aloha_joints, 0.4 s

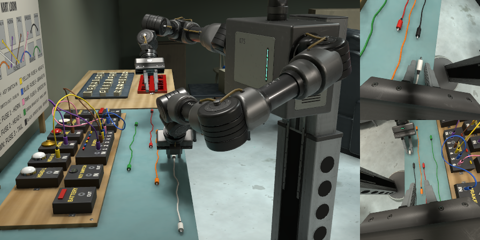R joints 123 92 -109 136 -62 26 72, 349 -343 180, 17 62 -77, 96 -27 0, 23. L joints 73 15 -92 108 -52 -2 65, 375 -77 16, -23 -60 -77, -93 37 0, 23. Torso joints 709. Base. Camera 883 1103 536, -39 -87 -30, -91 41 -1
[1.279, 0.257, -1.598, 1.880, -0.905, -0.035, 1.137, 0.20, 2.140, 1.599, -1.903, 2.379, -1.085, 0.461, 1.252, 0.21, 0.709, 0.000, 0.000, 0.000]

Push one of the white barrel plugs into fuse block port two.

[1.281, 0.256, -1.596, 1.875, -0.909, -0.024, 1.141, 0.00, 2.140, 1.598, -1.903, 2.379, -1.085, 0.460, 1.253, 0.20, 0.709, 0.000, 0.000, 0.000]
